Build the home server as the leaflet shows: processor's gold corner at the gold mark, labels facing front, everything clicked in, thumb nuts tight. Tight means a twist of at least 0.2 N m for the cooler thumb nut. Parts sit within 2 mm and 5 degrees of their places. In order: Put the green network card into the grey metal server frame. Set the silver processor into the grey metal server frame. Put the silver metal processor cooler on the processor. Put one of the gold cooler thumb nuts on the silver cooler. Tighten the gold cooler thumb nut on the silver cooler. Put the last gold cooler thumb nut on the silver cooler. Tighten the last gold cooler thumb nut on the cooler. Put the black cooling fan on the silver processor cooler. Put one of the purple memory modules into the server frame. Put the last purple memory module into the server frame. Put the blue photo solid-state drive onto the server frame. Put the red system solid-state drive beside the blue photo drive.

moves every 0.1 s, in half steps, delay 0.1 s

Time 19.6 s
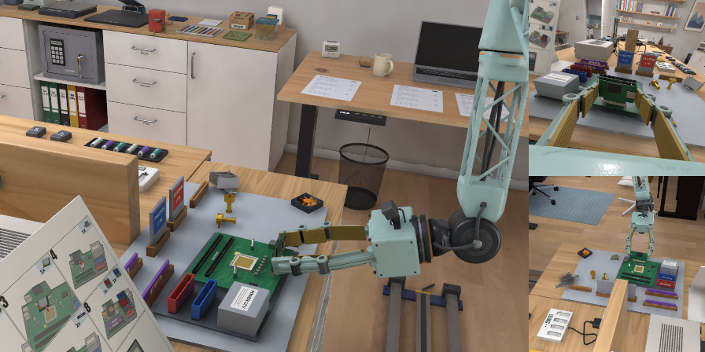C527 R526651476405528516517501599085e607510477

hold
R500500500
hold
hold
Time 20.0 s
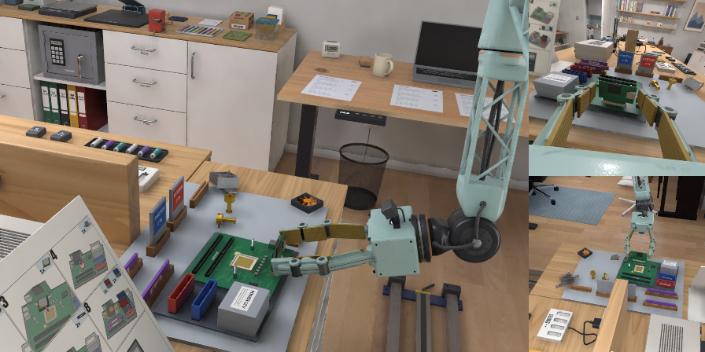C527 R525651476405528516517501599096e607510477

R500500500
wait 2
R514476497
R527452497501498502460
R530436507506490500460
R521436522514480497460
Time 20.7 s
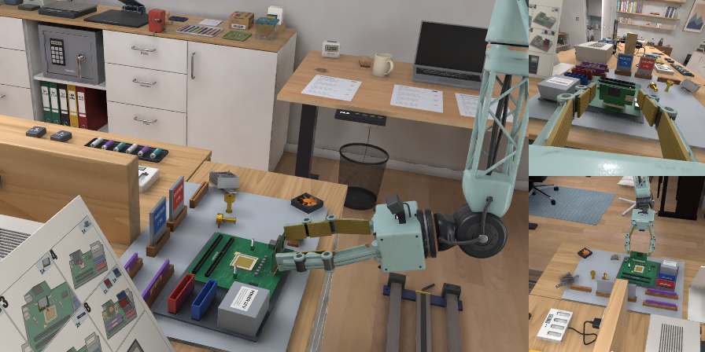C527 R529644476405528515516501599091e611502473

R511432537525470493460
R506428547530462489470
R501432551531460487500
R500434549533462484500
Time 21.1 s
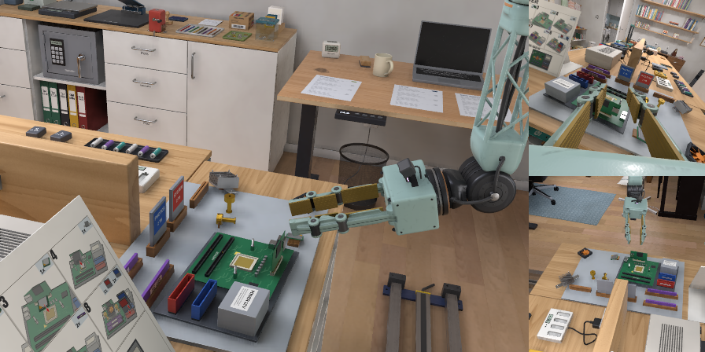C527 R531630484405532499493483598040e608485464

R501436546532464482500
R501440544531466481500
R501450544529466479500
R499460540526468478500
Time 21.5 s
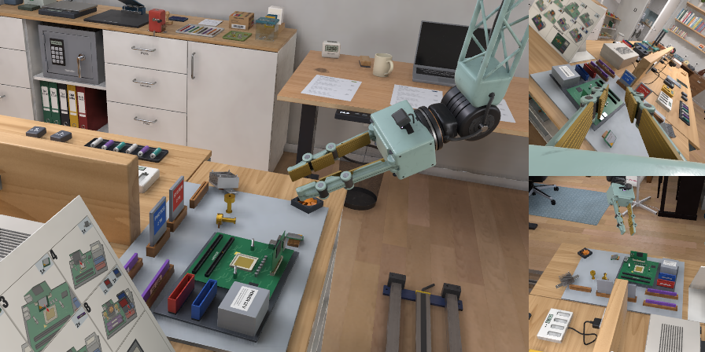C527 R532617493413547483464464586040e599471455

R499474539524468477500
R500486536524468477500
R499500534521470476500
R499512528517470475500
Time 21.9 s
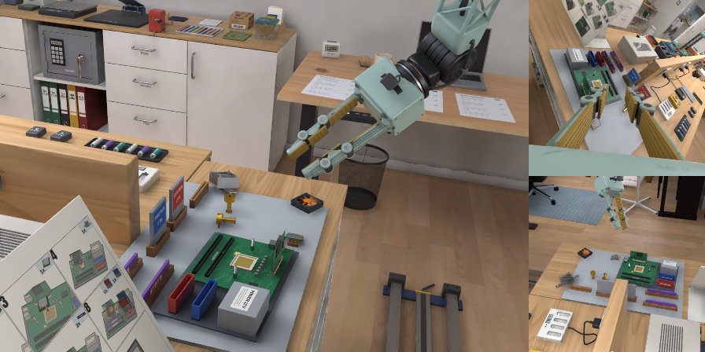C527 R532612502428564472438459567040e590466451

R500530525514470474500
R500544525514470472500
R499558522513472470500
R498568520511472471500
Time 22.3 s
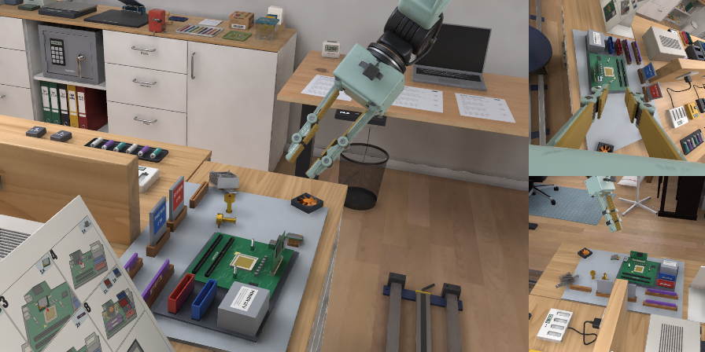C527 R533618507448578466418467547040e580469454

R500578517509470471500
R501582516508470470500
R501584515510470469500
R498584511511470471500
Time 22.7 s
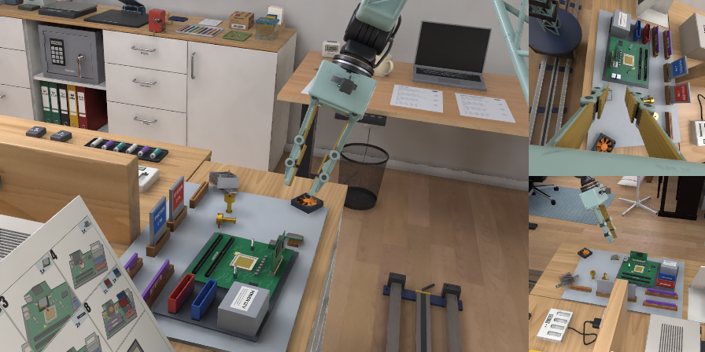C527 R533634512473588462405482526040e567480460

R496582501509478478500
R497576491505486485500
R499548490504494492500
R498520494
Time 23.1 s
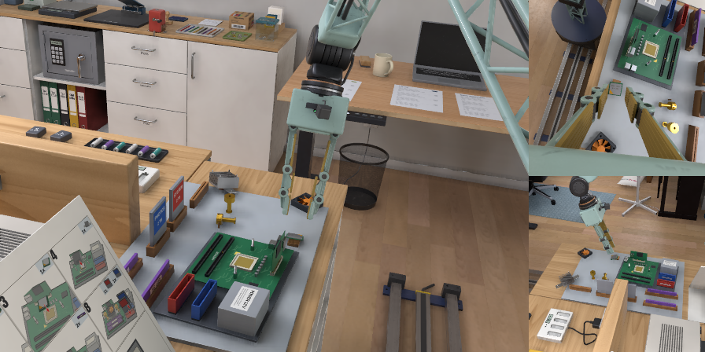C527 R533650512490592462401494512040e559488463

hold
hold
hold
hold
